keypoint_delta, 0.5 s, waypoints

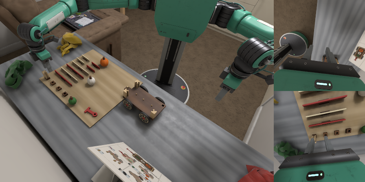R -442 623 642, 0 100 -1, 76 -1 -65, 35. L 376 494 401, -2 100 0, -66 -1 -75, 46. Camera 724, 5 78 63, 100 -6 0

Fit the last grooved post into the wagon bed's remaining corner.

R465509505497500500497500500 L500500500500500500500500500
